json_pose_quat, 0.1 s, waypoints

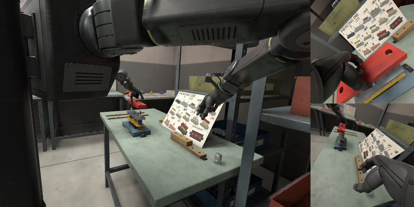R 424 -257 230, -21 31 -93, 82 57 0, 40, tips 12 13 105, 20 65 106, 5 66 106, -8 34 55, -17 33 50. L 552 248 196, 0 -1 -100, -92 39 0, 50, tips 12 -8 105, 20 -70 105, 5 -70 105, -8 -35 47, -18 -35 43. Base. Camera -130 -477 372, 76 63 -18, 64 -77 4
{"right": {"position": [0.424, -0.257, 0.230], "rotation": [0.169, -0.453, -0.871, -0.088], "gripper": 0.040, "thumb": [0.012, 0.013, 0.105], "index": [0.020, 0.065, 0.106], "middle": [0.005, 0.066, 0.106], "ring": [-0.008, 0.034, 0.055], "little": [-0.017, 0.033, 0.050]}, "left": {"position": [0.552, 0.248, 0.196], "rotation": [0.002, 0.551, -0.835, 0.003], "gripper": 0.050, "thumb": [0.012, -0.008, 0.105], "index": [0.020, -0.070, 0.105], "middle": [0.005, -0.070, 0.105], "ring": [-0.008, -0.035, 0.047], "little": [-0.018, -0.035, 0.043]}, "base": [0.000, 0.000, 0.000]}

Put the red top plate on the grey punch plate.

{"right": {"position": [0.423, -0.258, 0.230], "rotation": [0.169, -0.453, -0.871, -0.089], "thumb": [0.013, 0.012, 0.105]}, "left": {"position": [0.557, 0.266, 0.186], "rotation": [-0.001, 0.554, -0.832, 0.004], "gripper": 0.035, "thumb": [0.016, -0.045, 0.094], "index": [0.018, -0.050, 0.102], "middle": [0.004, -0.052, 0.100]}, "base": [0.000, 0.000, 0.001]}
